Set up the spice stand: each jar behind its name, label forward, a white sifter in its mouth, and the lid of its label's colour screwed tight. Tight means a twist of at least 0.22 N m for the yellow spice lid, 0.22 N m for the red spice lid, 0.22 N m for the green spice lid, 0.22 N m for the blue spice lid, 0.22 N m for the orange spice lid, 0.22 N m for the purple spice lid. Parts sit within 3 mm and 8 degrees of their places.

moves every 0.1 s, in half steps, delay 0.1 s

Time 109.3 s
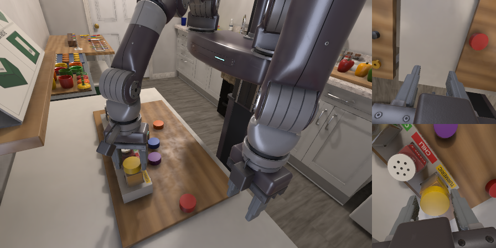C534 R474594339500600501598500521057e493494391 L539582306500600500453500588047e543456321

R502496502500384500500
R500498502500384500500
R500500502500384500500
R499498504500384500500
R501498504500384500500
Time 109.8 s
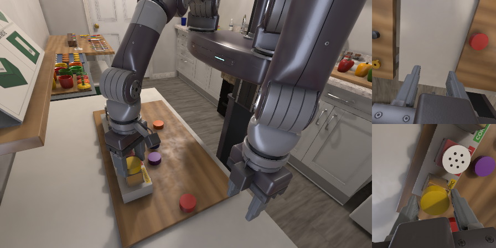C534 R473594339500600501526499597057e493494391 L539582306500600500453500588047e543456321

R501498504500384500500
R501498504500386500500
R502498502500396500500
R502498502500410500500
R501498504500432500500
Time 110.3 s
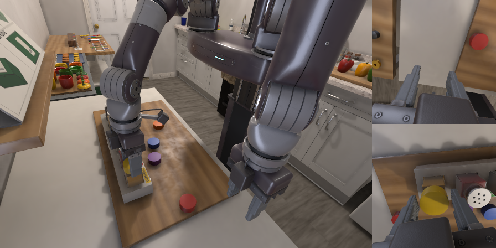C534 R474594339500600500432500573057e493494391 L539582306500600500453500588047e543456321

R501498504500452500480
R501498504500474500500
hold
R500498502
R500498502500508500500
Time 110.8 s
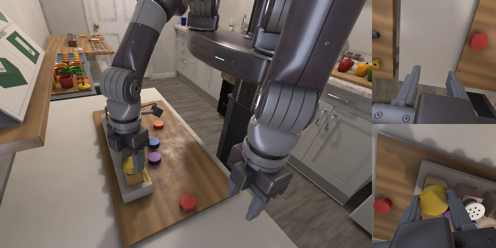C534 R474594339500600500418500557046e493494391 L539582306500600500453500588047e543456321

R500500502500544500500
R502500502500582500500
R501500504500604500500
R501500504498614500500
R501500504498616500500
